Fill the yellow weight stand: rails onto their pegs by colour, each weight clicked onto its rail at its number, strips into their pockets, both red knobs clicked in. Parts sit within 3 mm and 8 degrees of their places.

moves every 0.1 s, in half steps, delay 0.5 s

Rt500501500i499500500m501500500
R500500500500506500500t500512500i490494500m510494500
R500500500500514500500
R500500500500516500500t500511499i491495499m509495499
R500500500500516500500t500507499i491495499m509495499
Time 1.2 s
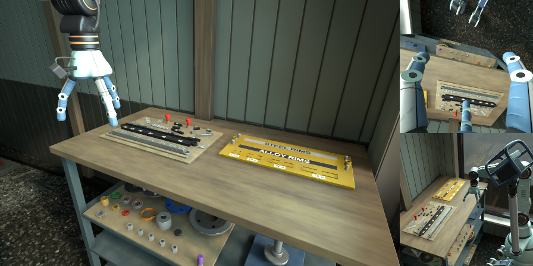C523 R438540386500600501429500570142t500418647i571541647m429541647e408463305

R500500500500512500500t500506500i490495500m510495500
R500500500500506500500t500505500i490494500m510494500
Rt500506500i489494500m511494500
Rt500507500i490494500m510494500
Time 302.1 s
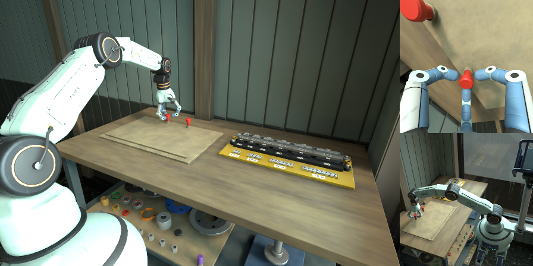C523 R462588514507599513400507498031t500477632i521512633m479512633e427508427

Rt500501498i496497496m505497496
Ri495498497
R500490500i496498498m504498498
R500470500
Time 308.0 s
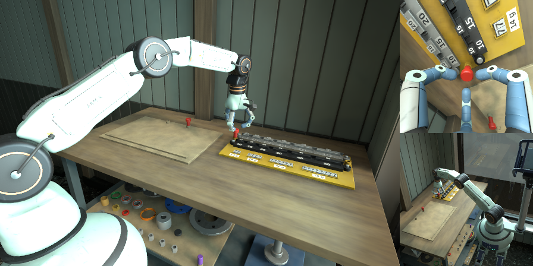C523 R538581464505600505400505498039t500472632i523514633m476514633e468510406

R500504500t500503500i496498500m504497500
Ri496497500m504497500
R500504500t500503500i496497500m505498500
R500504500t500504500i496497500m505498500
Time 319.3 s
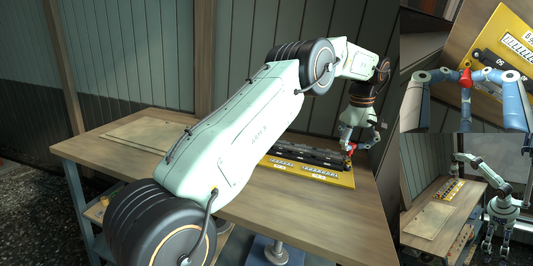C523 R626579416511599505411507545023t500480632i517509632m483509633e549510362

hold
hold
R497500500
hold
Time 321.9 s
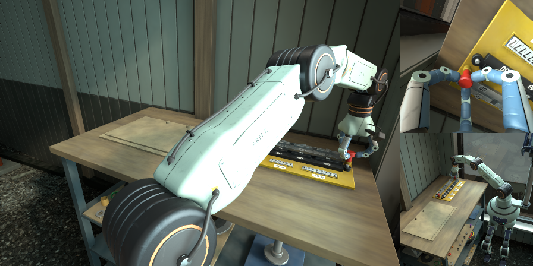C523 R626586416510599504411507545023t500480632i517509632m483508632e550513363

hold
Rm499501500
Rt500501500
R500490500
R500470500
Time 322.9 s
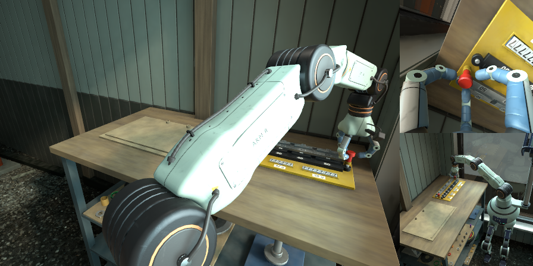C523 R626585416510599504411507545038t500473632i523513632m476513632e550513363

R500504500t500503500i496498500m504498500
Ri496498500m504498500
R500504500t500503500i496498500m504498500
R500504500t500503500i496498500m504498500
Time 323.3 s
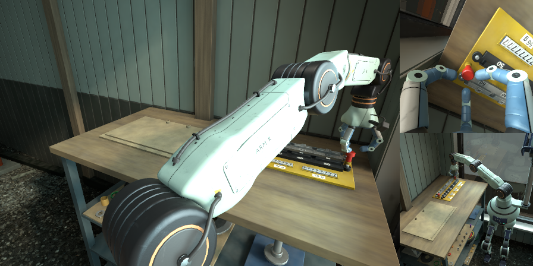C523 R626580416506600499411506546037t500473632i523513632m476513632e554521364

R500504500t500504500i496498500m504498500
R500504500t500504500i496497500m504498500
R498504501t500504500i496497500m504498500
Rt500504500i496497500m504498500
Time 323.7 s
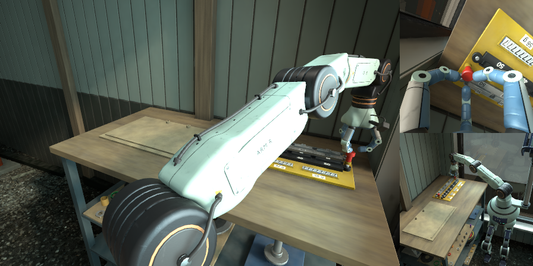C523 R626581416505600498411506545025t500479632i518510632m482510632e554522364

R500502500t500504500i496498500m504498500
R502506499t500504500i496498500m504497500
R502510499t500505500i496498500m504497500
R500514500t500505500i496498500m504498500
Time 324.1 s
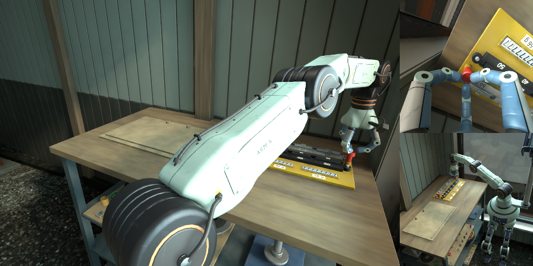C523 R626582416505600498411506545017t500483633i514508632m486508632e554522364

R500522500t500505500i497498501m504498501
R500528500t500504500i497498501
R500536500t500504501m504499501
R502540499t500502499i498499499m503500499
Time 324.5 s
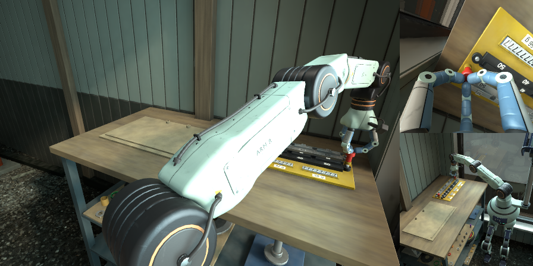C523 R626582416506600498411506545006t500488633i509505632m491506632e554522364

R500542500t500504497i494497496m506498496
R500544500t500506496i492496494m508496494
Ri492496496
hold
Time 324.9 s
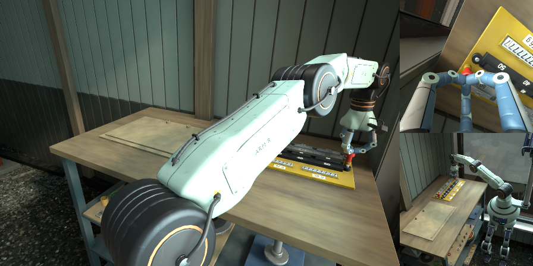C523 R626583416506600499411506545000t500493632i506503631m493503632e554521364

hold
R501520502
R501496502
R500458500
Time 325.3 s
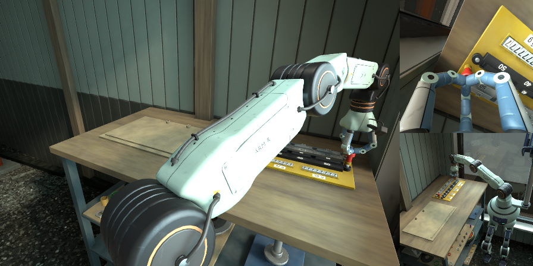C523 R626583416507600499411506545000t500492630i506503630m493503630e554521364

R492418496t500505497m508496495
R468404487501500502500t500498501i501500500m500501500
R442408478t500483506i515509506m486509506
R416428467500500503500t500474507i526515508m475515508
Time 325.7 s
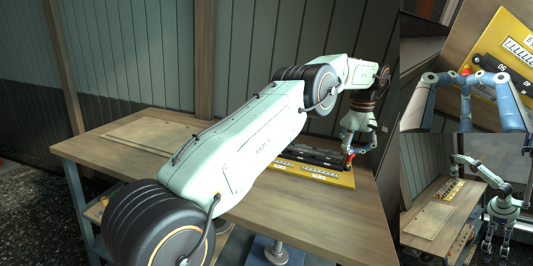C523 R626583416506600499411506545000t500493630i506503630m493503630e554521364

R401452461501500504500t500473506i525514507m476514507
R393464457501500504500
R395470456499500506500
R400474459499500506500
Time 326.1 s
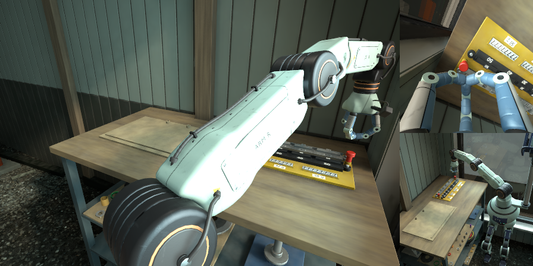C523 R623569414505600499411505546000t500493632i506503631m493503631e552516362

R414478464
R435484473500500503500
R455488483
R478494491500500503500
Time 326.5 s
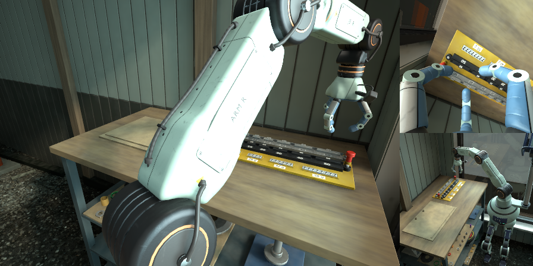C523 R600556405503600500411503545056t500463639i531518639m469518639e532488355

hold
hold
hold
hold
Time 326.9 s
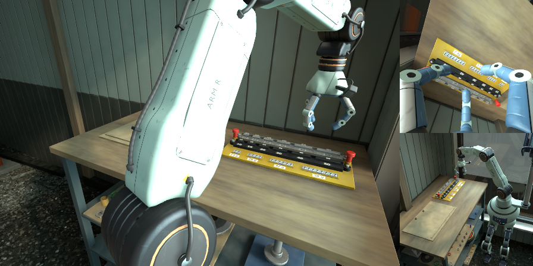C523 R584552398501600500411501545059t500462639i533519639m468519639e515475347

hold
hold
hold
hold
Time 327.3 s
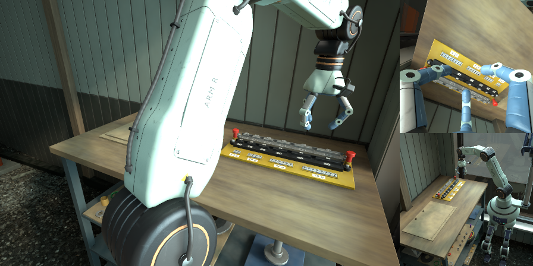C523 R581551397500600500411500545059t500462639i533519639m468519639e513474345

hold
hold
hold
hold
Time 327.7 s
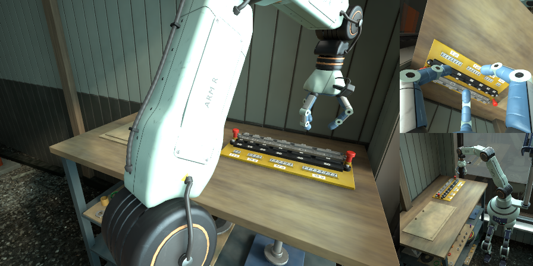C523 R581551397500600500411500545059t500462639i533519639m468519639e513474345

hold
hold
hold
hold
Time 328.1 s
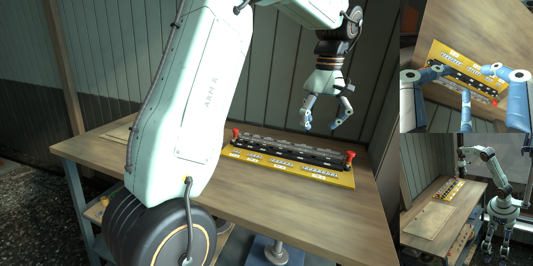C523 R581551397500600500411500545059t500462639i533519639m468519639e513474345

done
